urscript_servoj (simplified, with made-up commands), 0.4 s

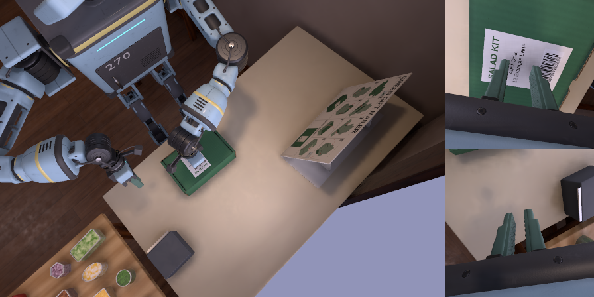R joints 106 61 -102 131 58 -73 -15, 433 -255 162, 38 0 -93, 93 1 38, 14. L joints 98 2 -97 76 83 -79 -15, 475 -52 101, -1 -2 -100, -100 -1 1, 29. Torso joints 469. Base. Camera 805 -74 1049, -30 13 -95, 62 78 -9
right: servoj([1.8455, 1.0670, -1.7817, 2.2781, 1.0115, -1.2817, -0.2603])
right: rq_move(223)
left: servoj([1.7114, 0.0382, -1.6975, 1.3199, 1.4406, -1.3862, -0.2548])
left: rq_move(188)
set_torso([0.469])
set_base([0.000, 0.000, 0.0000])

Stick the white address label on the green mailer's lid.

right: servoj([1.8431, 1.0662, -1.7830, 2.2754, 1.0107, -1.2795, -0.2610])
left: servoj([1.6964, 0.0548, -1.7309, 1.4051, 1.4199, -1.3600, -0.1782])
set_base([0.000, 0.000, 0.0001])
